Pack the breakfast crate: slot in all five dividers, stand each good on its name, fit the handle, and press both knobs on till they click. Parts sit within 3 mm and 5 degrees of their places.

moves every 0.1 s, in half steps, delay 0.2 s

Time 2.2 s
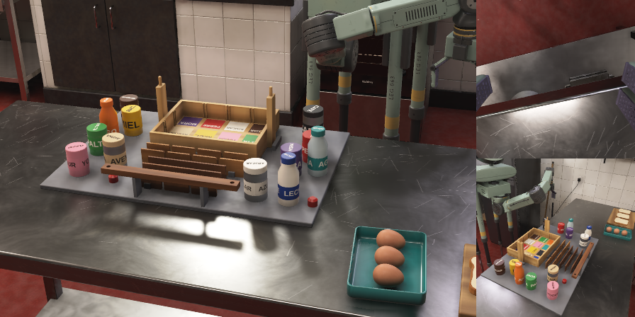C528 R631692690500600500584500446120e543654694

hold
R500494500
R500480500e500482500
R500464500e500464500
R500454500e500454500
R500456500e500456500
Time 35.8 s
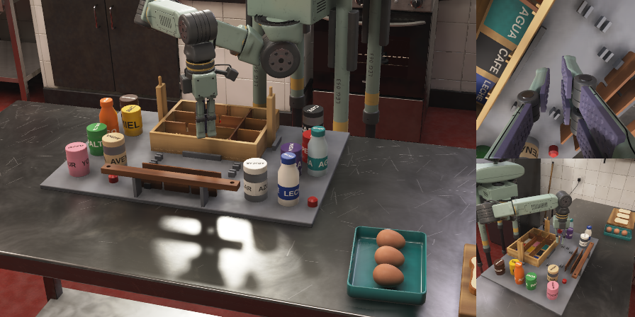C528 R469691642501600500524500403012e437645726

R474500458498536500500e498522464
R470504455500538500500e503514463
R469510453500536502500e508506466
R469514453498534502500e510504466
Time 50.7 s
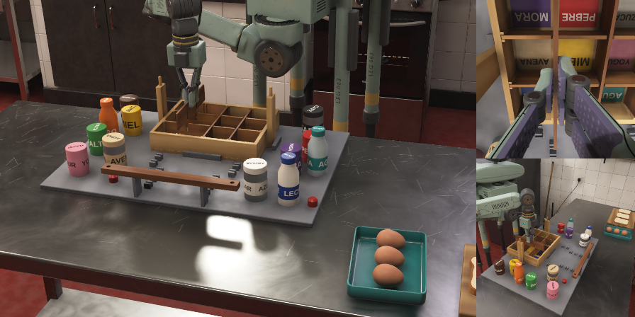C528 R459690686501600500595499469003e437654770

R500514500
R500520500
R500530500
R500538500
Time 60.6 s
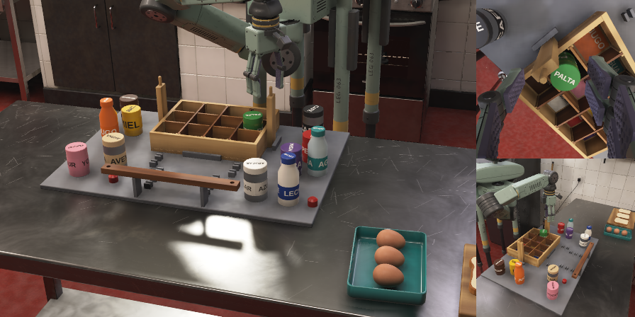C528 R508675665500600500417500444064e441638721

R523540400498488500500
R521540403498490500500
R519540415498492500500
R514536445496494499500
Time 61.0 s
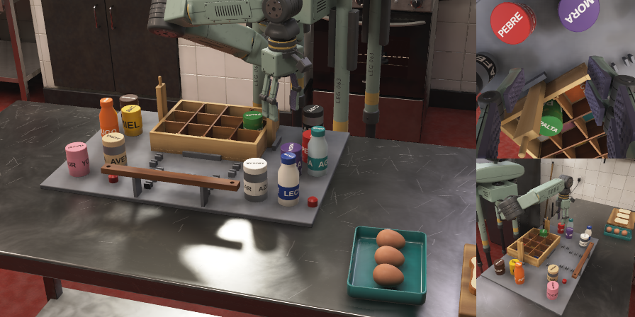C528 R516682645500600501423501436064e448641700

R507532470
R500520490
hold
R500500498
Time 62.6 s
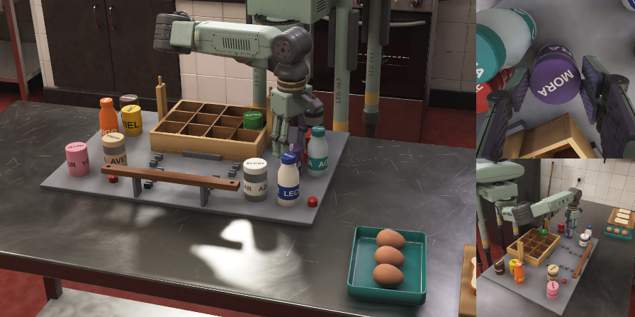C528 R519699631500600500426500433049e451649690

R500480500
R498456502500500500490
R490440512500502500500
R478438526500506500500
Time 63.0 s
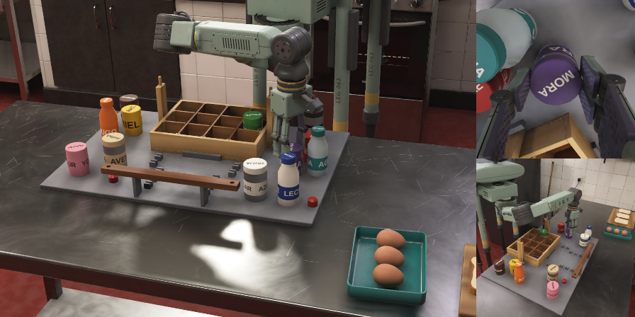C528 R519698631500600500426500433048e451648690

R460446548500512500500
R443452567500518500500
R435456577502524500500
R435458577502526500500
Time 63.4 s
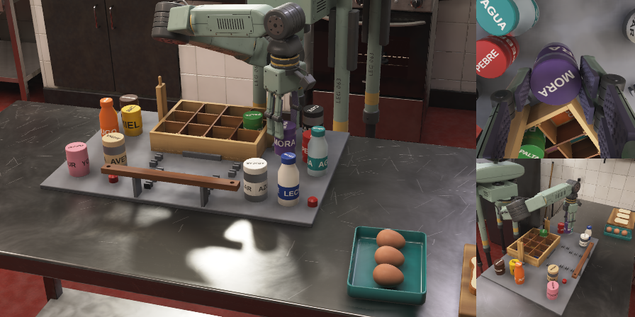C528 R514686637500600499423500437048e449643697

R435460577502528502500
R437466576502528502500
R433480579502530502500
R429494582502532500500
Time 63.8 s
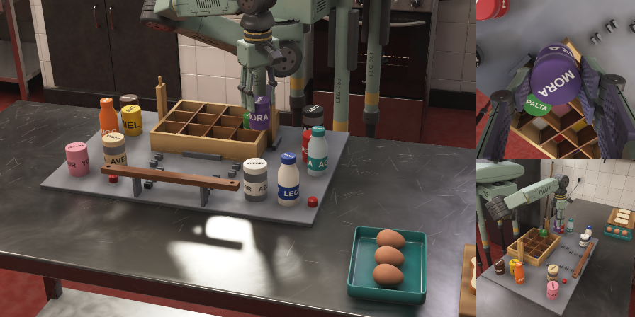C528 R500677653500600499412500452048e441640717

R426500586502534500500e479528609
R430502584500534500500
R429502582502534500500
R428500584502534500500e521504628
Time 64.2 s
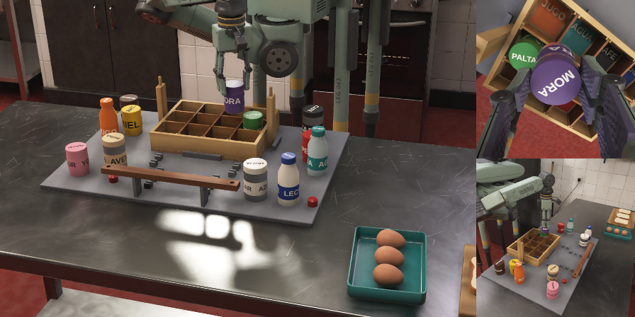C528 R485674671500600499403500474048e436644741

R428500584502530500500e534498630
R430500584500528502500e547494626
R435506579500524502500e546502610
R443512569502518502500e551496592
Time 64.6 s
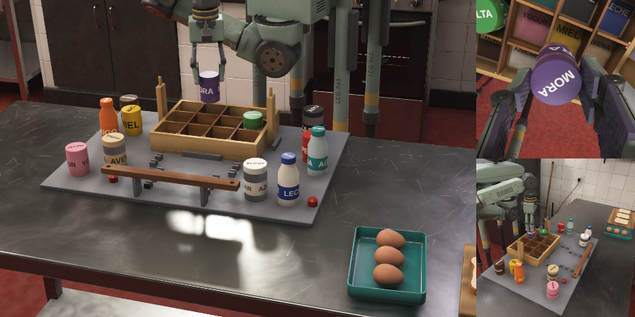C528 R469674689501600499400501499048e438647767

R458534548502512500500e536508567
R478556524e515524540
R493576507500502500500
R498582500
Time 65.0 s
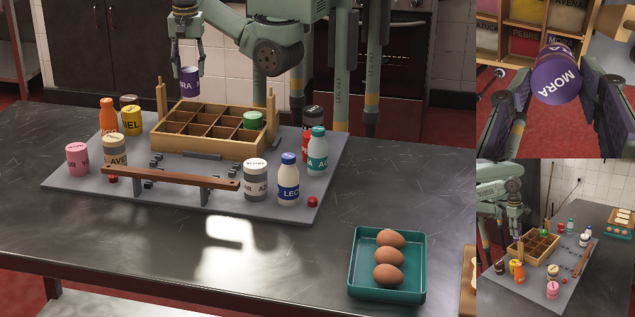C528 R457678703500600500401500513048e448648788

R500562500
R500538500
R500522500
R500512500500500500510
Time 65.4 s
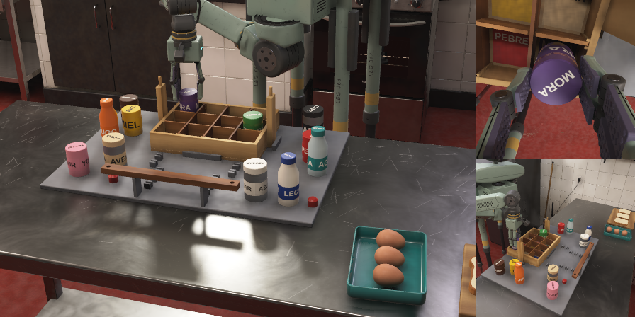C528 R456694704500600500401500514048e447655791

R500504500500500500508
hold
hold
hold
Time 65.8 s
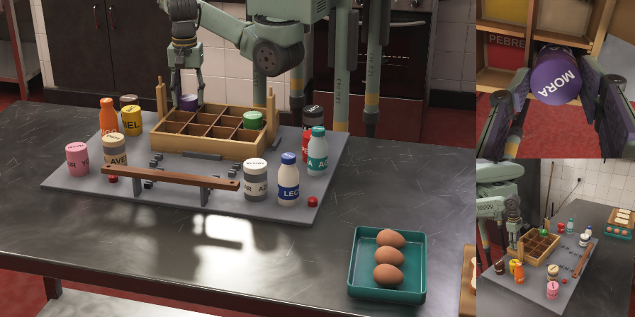C528 R456697704500600500401500514052e447657792

hold
R500480500500500500507
R500460500
R494448501
R484446503
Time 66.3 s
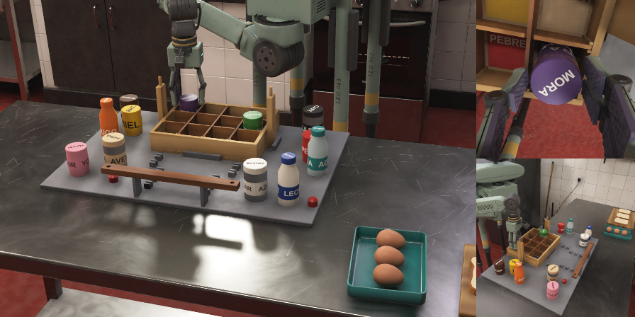C528 R456696704500600500401500514057e447656791

R457456508500504500500e524460508
R429472515500508500500e527464513
R412488520500512500500
R404500519500514502500
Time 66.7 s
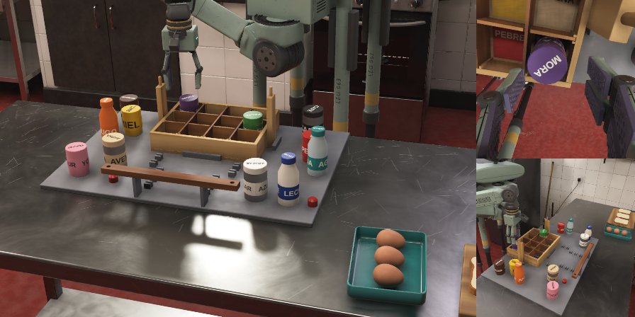C528 R451685705500600499401500515063e449650791

R404508517500514502500
R404510519500514502500
R414518518500510502500
R426526515500508502500
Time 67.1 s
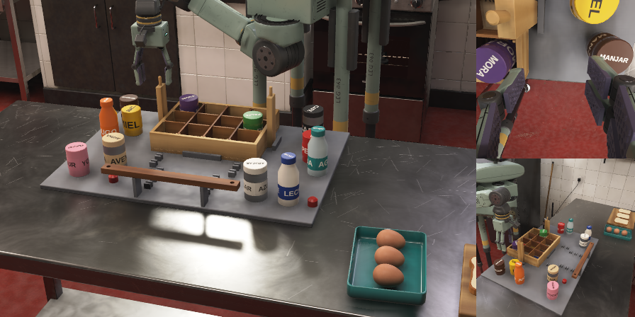C528 R431684708501600500403501524063e450650793

R453528508
R478526502500502502500e502498502
R492518499e507490503
hold
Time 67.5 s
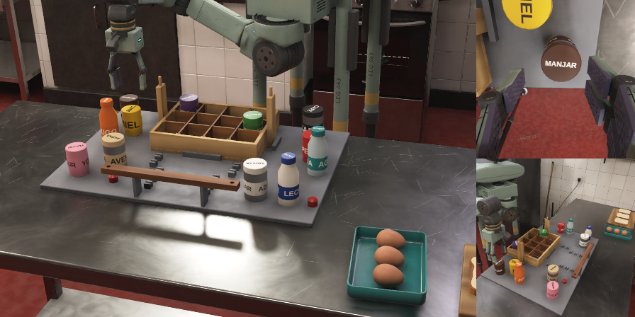C528 R416689712501600500405501530063e448654792

hold
hold
R500516500
R500532500
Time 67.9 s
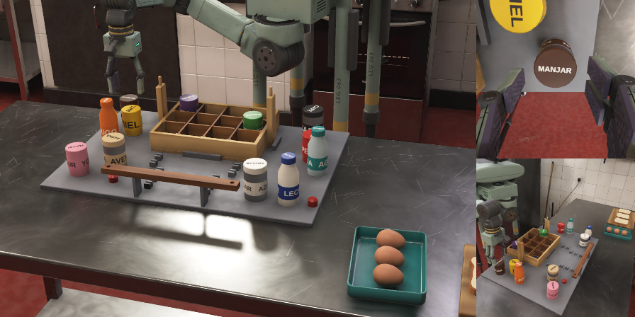C528 R415691711500600500405500531063e449653792

R500536500
R502530500500500500478
R500520500
R500514500
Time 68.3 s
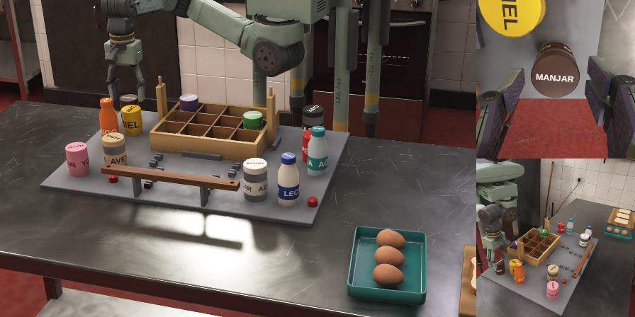C528 R415697711500600500405500531063e448655793

R500508500
hold
hold
hold
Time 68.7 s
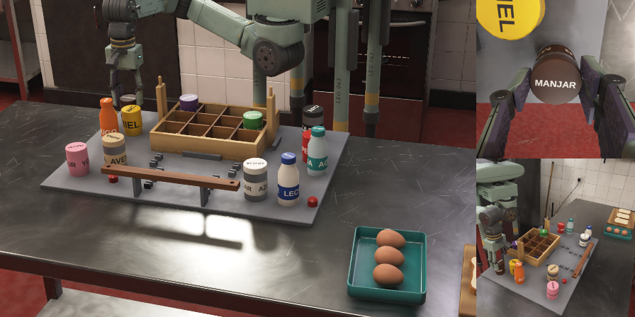C528 R415699711500600500405500531049e448657794

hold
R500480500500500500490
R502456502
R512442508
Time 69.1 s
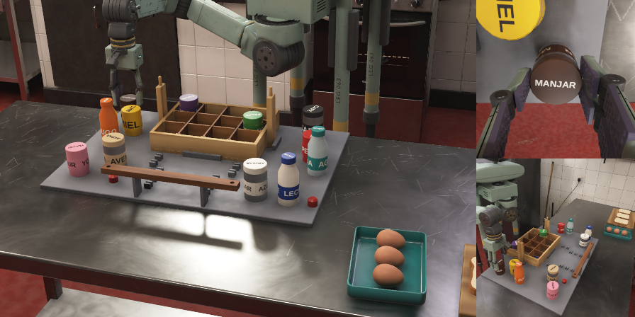C528 R415699711500600500405500531048e448657794

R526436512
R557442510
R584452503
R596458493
